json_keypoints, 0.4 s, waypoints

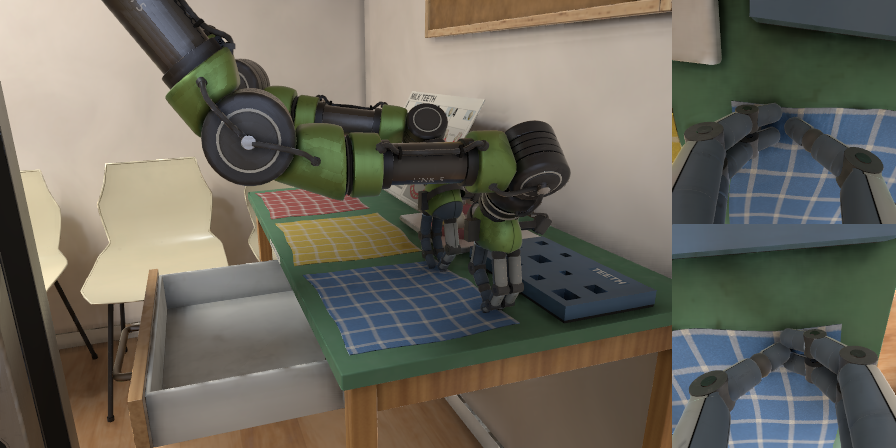R 619 -245 795, 0 0 -100, 1 -100 0, 0, tips 0 -4 141, 12 5 144, -12 6 144. L 622 -79 796, 0 0 -100, 1 -100 0, 3, tips 0 9 144, 12 -11 145, -12 -10 146. Base. Camera 208 -864 1147, 26 92 -30, 96 -28 -4
{"right": {"points": [618.7, -245.5, 915.2, 619.0, -235.4, 795.2, 619.1, -255.4, 795.2], "thumb": [0.0, -3.7, 141.1], "index": [11.5, 5.5, 143.9], "middle": [-11.5, 5.5, 144.0]}, "left": {"points": [622.0, -79.0, 916.3, 622.1, -90.1, 796.3, 621.9, -67.5, 796.3], "thumb": [0.0, 9.3, 143.8], "index": [11.5, -10.5, 145.4], "middle": [-11.5, -10.1, 145.6]}, "base": [0.0, 0.0, 0.000]}

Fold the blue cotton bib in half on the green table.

{"right": {"points": [619.3, -243.7, 914.6, 619.6, -233.5, 794.6, 619.7, -253.5, 794.6], "thumb": [0.0, -7.4, 145.8], "index": [11.5, 5.8, 146.7], "middle": [-11.5, 5.3, 146.8]}, "left": {"points": [622.2, -81.3, 914.0, 622.2, -91.1, 794.0, 622.0, -71.1, 794.0], "thumb": [0.0, -7.6, 135.0], "index": [11.5, 3.2, 139.7], "middle": [-11.5, 5.0, 138.7]}, "base": [0.1, 0.0, 0.000]}
